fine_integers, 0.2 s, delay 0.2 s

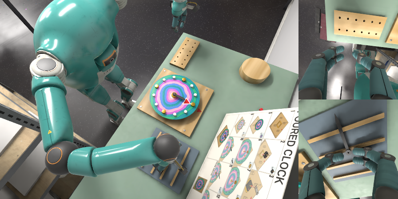R 591 -286 867, 1 1 -100, -32 -95 -2, 19, tips 0 -18 130, 12 18 130, -12 17 130. L 390 265 972, 0 0 -100, -1 -100 0, 20, tips 0 19 145, 12 -18 147, -12 -18 147. Base. Camera 625 -363 1594, -27 33 -90, 89 45 -10
59092,-28557,86713,-30861,5097,-196,1879,0,-1846,12972,1151,1756,13034,-1152,1730,13025,38950,26473,97223,31399,-114,-53,1992,0,1894,14526,1152,-1785,14676,-1151,-1831,14668,0,0,0

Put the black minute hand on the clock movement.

59096,-28562,86720,-30860,5099,-198,465,0,-1155,12971,1152,934,13038,-1152,935,13028,38943,26492,97229,31399,-114,-54,2004,0,1962,14593,1151,-1782,14682,-1152,-1840,14663,2,-1,-1
